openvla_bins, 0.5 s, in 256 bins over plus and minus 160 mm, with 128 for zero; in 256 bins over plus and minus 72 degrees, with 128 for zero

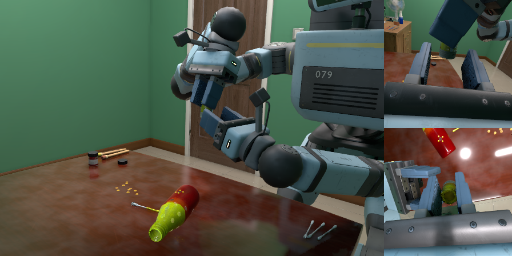R 25 -58 698, -31 95 -8, -71 -17 68, 23. L 52 -20 687, -60 -51 62, 76 -13 64, 47. Camera 326, 3 -97 -22

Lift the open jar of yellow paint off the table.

128 128 128 128 128 128 51 116 127 142 128 128 128 114
